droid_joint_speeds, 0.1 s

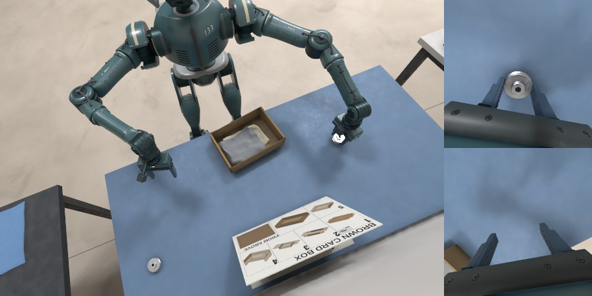R joints 97 46 -97 88 -94 82 55, 552 -258 932, 18 -4 -98, -20 -98 0, 80. L joints 81 52 -98 46 97 -75 -82, 544 508 806, 1 -1 -100, 97 25 1, 49. Torso joints 347. Base. Camera 907 -5 1776, -43 0 -90, 23 97 -11

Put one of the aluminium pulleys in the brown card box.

[0.00, 0.00, 0.00, 0.00, 0.00, 0.00, 0.00, 0.27, 0.21, 0.18, 0.03, 0.45, -0.12, -0.19, 0.28, 0.59, 0.000, 0.000, 0.000, 0.00]
